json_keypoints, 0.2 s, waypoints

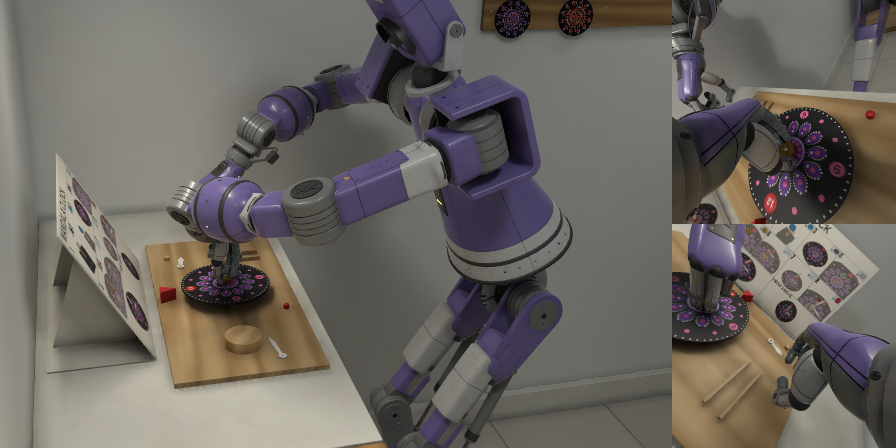R 449 -277 86, 0 0 -100, 97 26 0, 13, tips 17 27 106, 17 67 108, 6 44 74, -10 40 66. L 467 -77 55, 0 1 -100, 59 81 1, 23, tips 15 -28 124, 24 -67 125, 7 -65 125, -10 -42 56. Base. Camera 727 1611 921, -26 -88 -40, -96 27 3
{"right": {"points": [449.1, -276.8, 205.7, 432.9, -281.4, 85.7, 464.7, -272.9, 85.6], "thumb": [17.3, 27.3, 106.1], "index": [17.3, 66.9, 107.6], "middle": [6.4, 43.6, 74.2], "ring": [-9.8, 40.2, 66.1]}, "left": {"points": [467.6, -78.5, 174.8, 480.1, -59.8, 55.0, 454.9, -94.3, 54.6], "thumb": [14.6, -28.1, 124.3], "index": [23.7, -66.9, 125.5], "middle": [6.5, -64.7, 125.0], "ring": [-9.9, -41.6, 56.2]}, "base": [0.0, 0.0, 0.000]}

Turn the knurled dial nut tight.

{"right": {"points": [449.1, -276.6, 206.5, 432.7, -281.3, 86.5, 465.0, -272.7, 86.4], "thumb": [17.0, 26.8, 106.6], "index": [16.9, 66.9, 107.6], "middle": [6.3, 43.7, 74.9], "ring": [-9.8, 40.2, 66.7]}, "left": {"points": [466.9, -76.8, 175.8, 471.5, -54.9, 55.9, 463.4, -97.4, 55.6], "thumb": [15.3, -28.4, 124.3], "index": [23.7, -67.4, 125.5], "middle": [6.5, -65.9, 125.0], "ring": [-9.9, -41.5, 56.1]}, "base": [0.0, -0.1, 0.000]}
